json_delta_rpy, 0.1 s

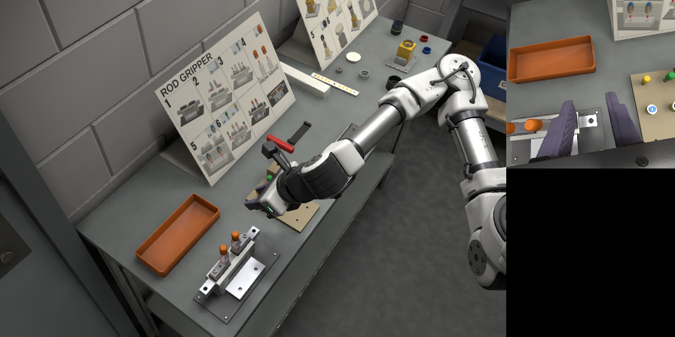R 641 244 1067, 57 24 -78, 40 -92 1, 34. Base. Camera 199 556 1854, 51 -35 -78, -56 -83 0

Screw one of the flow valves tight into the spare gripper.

{"arm": {"position": {"x": 7.0, "y": -17.2, "z": -1.3}, "rotation": {"roll": -1.9, "pitch": 3.8, "yaw": 0.8}}}
